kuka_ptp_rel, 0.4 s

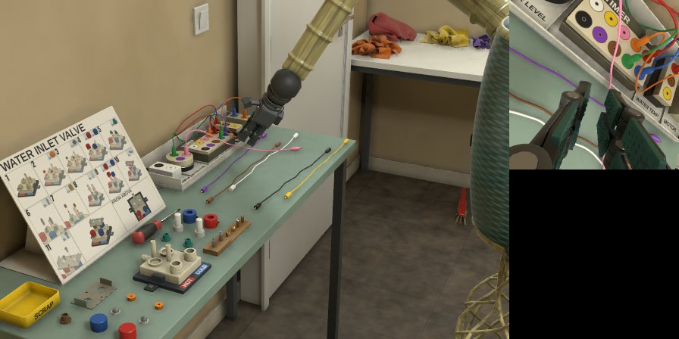R joints 124 18 14 99 59 25 81, 889 -289 84, 57 -14 -81, 25 -91 33, 20. Torso joints 687. Base. Camera -23 1583 906, 39 -82 -41, -90 -43 0

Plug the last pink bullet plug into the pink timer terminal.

PTP_REL {A1 1.64, A2 -2.48, A3 -5.62, A4 -1.65, A5 30.24, A6 -7.53, A7 -31.66}
